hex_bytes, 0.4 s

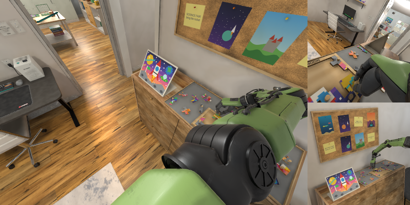R 442 629 410, -13 99 -8, -85 -7 53, 5, tips 15 37 124, 23 59 125, 7 55 125, -10 40 63. Base. Head -40 52. Camera 708, 0 79 62, 100 0 0

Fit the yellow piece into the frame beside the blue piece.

8047ED801800800800FC08008008008008008008008008008008008006587EB944800800
